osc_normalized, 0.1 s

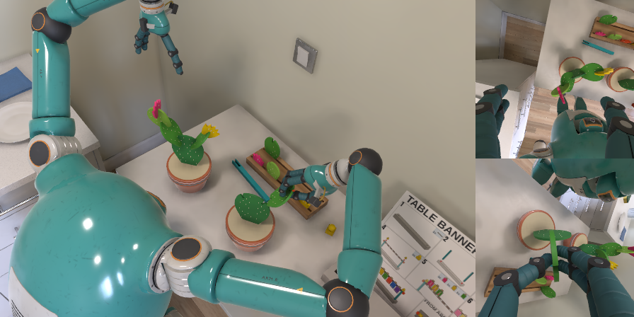R 393 -277 293, -20 60 -78, -26 73 63, 1, tips 0 -10 145, 12 8 146, -12 8 146. L 419 198 460, 0 -1 -100, 0 -100 1, 126, tips 0 75 145, 12 -74 147, -12 -74 147. Base. Camera -172 -526 1137, 51 38 -77, 63 -77 4

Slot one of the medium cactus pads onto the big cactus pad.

[0.000, 0.000, 0.000, 0.000, 0.000, 0.000, 1.00, 0.000, 0.000, 0.000, 0.000, 0.000, 0.000, 0.000, 0.000, 0.000, 0.000, 0.000, 0.000, 0.000, 0.000, 0.000, -1.00, 0.000, 0.000, 0.000, 0.000, 0.000, 0.000, 0.000, 0.000, 0.000, 0.000, 0.000, 0.000]
